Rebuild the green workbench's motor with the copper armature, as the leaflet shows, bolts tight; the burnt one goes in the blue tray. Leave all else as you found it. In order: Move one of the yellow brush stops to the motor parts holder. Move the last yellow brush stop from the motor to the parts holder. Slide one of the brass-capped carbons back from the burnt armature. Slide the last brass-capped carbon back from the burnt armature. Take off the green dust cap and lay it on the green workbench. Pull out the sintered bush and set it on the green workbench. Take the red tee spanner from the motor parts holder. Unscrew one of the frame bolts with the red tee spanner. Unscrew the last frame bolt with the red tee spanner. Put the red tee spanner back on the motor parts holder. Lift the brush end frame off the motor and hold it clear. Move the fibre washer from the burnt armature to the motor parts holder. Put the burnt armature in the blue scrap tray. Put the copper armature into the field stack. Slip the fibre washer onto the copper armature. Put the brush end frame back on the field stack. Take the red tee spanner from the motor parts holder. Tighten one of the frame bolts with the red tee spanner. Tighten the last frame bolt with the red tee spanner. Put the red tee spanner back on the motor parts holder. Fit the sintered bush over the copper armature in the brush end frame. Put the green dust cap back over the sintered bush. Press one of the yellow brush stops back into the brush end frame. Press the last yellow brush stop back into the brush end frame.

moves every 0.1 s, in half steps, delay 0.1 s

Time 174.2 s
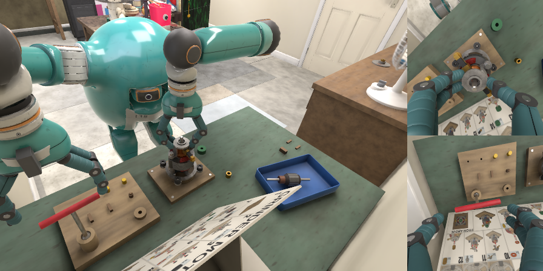C540 R447585302500600500584500554106t500438646i512561646m488561647e385550338 L491601357500600500600500495034t500526645i512475646m488473646e542551411

L500504500
L500506500
L500504500
L500504500i500508498m500509498
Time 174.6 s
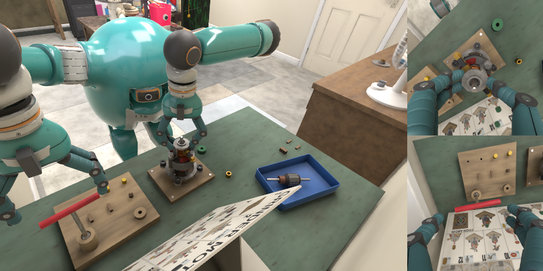C540 R447585302500600500584500554106t500438646i512561646m488561647e385550338 L491602357500600500600500496034t500526645i512475646m488473646e542551411

L499504502
L500504500
L500504500
L500502500
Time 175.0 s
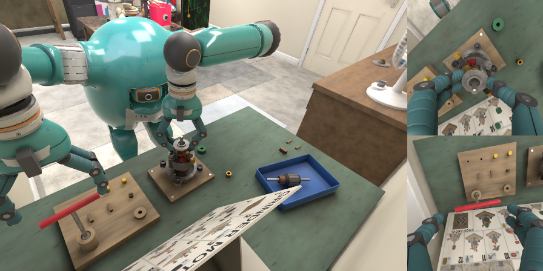C540 R447585302500600500584500554106t500438646i512561646m488561647e385550338 L491603357500600500600500496034t500526645i512475646m488473646e543552411

hold
hold
R502512501499496502500 Lt500494498i500504499m500504499
R504526501501492503500 L500500500t500499500i500501500m500501500
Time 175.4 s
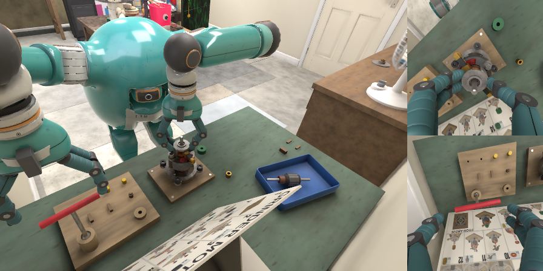C540 R447585302500600500584500555106t500438646i512561646m488561647e385550338 L491603357500600500600500496034t500526645i512475646m488473646e543552411

R504530501501494503500 L500490500t500501500i500498500m500498500
R502526501 L500474500t500503500i500497500m500497500
R500524500500498500500 L500458500t500504500i500496500m500496500
R498522499 L501452503t500506500i500494500m500495500
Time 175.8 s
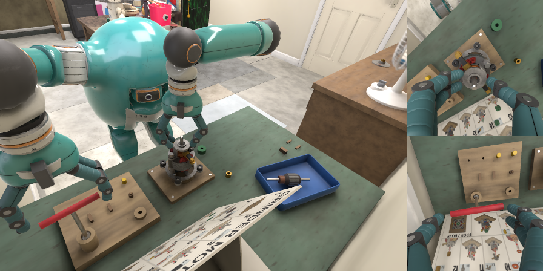C540 R448591302498600500582501558106t500438646i512561646m488561647e385552337 L491599357500600500600500496039t500528646i512472647m488471647e542551411

R498514499 L513452511497506501500t500505500m500497500
L529458520496512505500i500497500
R502500501 L554476535493522508500
L571496547490530511500
